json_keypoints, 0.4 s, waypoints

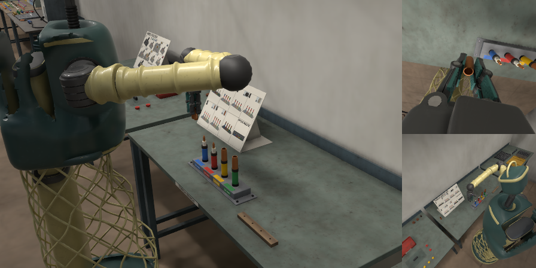R 488 78 242, 0 0 -100, 22 -98 0, 21. Base. Camera 252 -1682 957, 13 89 -43, 98 -17 -5
{"arm": {"points": [488.1, 77.2, 361.9, 483.2, 97.6, 241.9, 492.1, 57.6, 241.8]}, "base": [0.0, 0.0, 0.000]}

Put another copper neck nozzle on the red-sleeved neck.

{"arm": {"points": [527.4, -73.8, 362.0, 523.7, -58.7, 242.0, 530.6, -89.4, 242.0]}}
